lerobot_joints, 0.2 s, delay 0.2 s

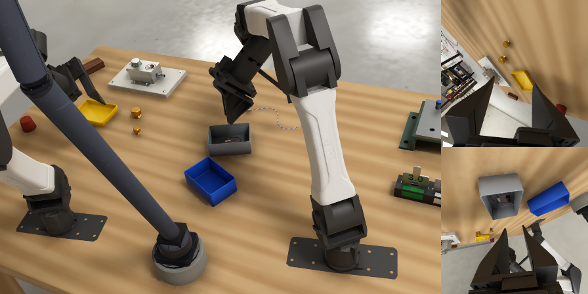R joints 31 25 83 72 46 -82, 340 -32 98, -36 60 -72, -90 -42 10, 31. L joints -16 -31 135 40 74 25, 309 306 117, 62 -10 -78, -43 78 -44, 75. Camera -529 -332 826, 70 27 -66, 24 -96 -14
{"right_j1.pos": 30.8, "right_j2.pos": 25.5, "right_j3.pos": 82.6, "right_j4.pos": 72.2, "right_j5.pos": 45.9, "right_j6.pos": -81.9, "right_grip.pos": 42, "left_j1.pos": -16.2, "left_j2.pos": -30.9, "left_j3.pos": 135.1, "left_j4.pos": 40.1, "left_j5.pos": 74.4, "left_j6.pos": 24.8, "left_grip.pos": 100}

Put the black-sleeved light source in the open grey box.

{"right_j1.pos": 27.8, "right_j2.pos": 24.9, "right_j3.pos": 77.3, "right_j4.pos": 78.2, "right_j5.pos": 44.0, "right_j6.pos": -85.5, "right_grip.pos": 100, "left_j1.pos": -16.3, "left_j2.pos": -30.9, "left_j3.pos": 135.1, "left_j4.pos": 40.1, "left_j5.pos": 74.4, "left_j6.pos": 24.8, "left_grip.pos": 100}
